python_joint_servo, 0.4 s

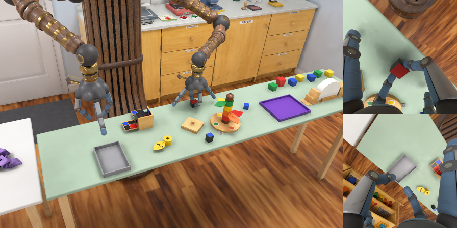R joints 46 106 -115 89 108 -66 -53, 747 -330 267, 0 0 -100, 1 100 0, 38, tips 0 -29 178, 143 0 160, 0 29 179, -146 0 158. L joints 70 62 -111 116 56 -85 49, 528 290 33, 0 0 -100, -100 6 0, 35, tips 0 27 178, 132 0 168, 0 -28 178, -131 0 169. Torso joints 421. Base. Camera 1811 -499 1080, -71 35 -61, 42 91 4
right.servo_j([0.798, 1.855, -2.005, 1.562, 1.887, -1.155, -0.930])
right.gripper.move(0.038)
right.move_thumb(0.000, -0.029, 0.178)
right.move_index(0.143, 0.000, 0.160)
right.move_middle(0.000, 0.029, 0.179)
right.move_ring(-0.146, 0.000, 0.158)
left.servo_j([1.227, 1.086, -1.944, 2.024, 0.973, -1.483, 0.855])
left.gripper.move(0.035)
left.move_thumb(0.000, 0.027, 0.178)
left.move_index(0.132, 0.000, 0.168)
left.move_middle(0.000, -0.028, 0.178)
left.move_ring(-0.131, 0.000, 0.169)
torso.move(0.421)
base.move(0.000, 0.000, 0.000)

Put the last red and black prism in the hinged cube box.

right.servo_j([0.797, 1.853, -2.006, 1.560, 1.886, -1.155, -0.931])
right.gripper.move(0.039)
right.move_index(0.147, 0.000, 0.156)
left.servo_j([1.164, 1.130, -1.838, 2.156, 1.021, -1.587, 0.991])
left.gripper.move(0.020)
left.move_thumb(0.000, 0.020, 0.175)
left.move_index(0.124, 0.000, 0.174)
left.move_middle(0.000, -0.017, 0.173)
left.move_ring(-0.125, 0.000, 0.173)
torso.move(0.422)
